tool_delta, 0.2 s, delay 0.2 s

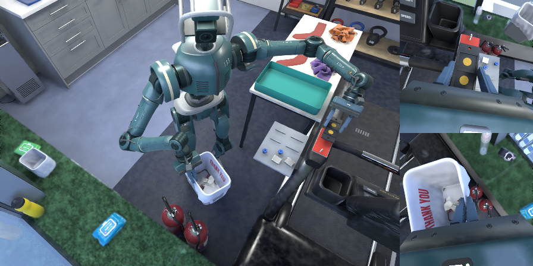R -43 966 394, 25 88 -40, -85 0 -53, 5. L 563 839 580, -37 75 -55, -83 -1 55, 53. Base. Camera 1990, -1 83 55, 100 2 0

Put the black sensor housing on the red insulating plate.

R500500499500500500499 L524500523500500500494 B500500500
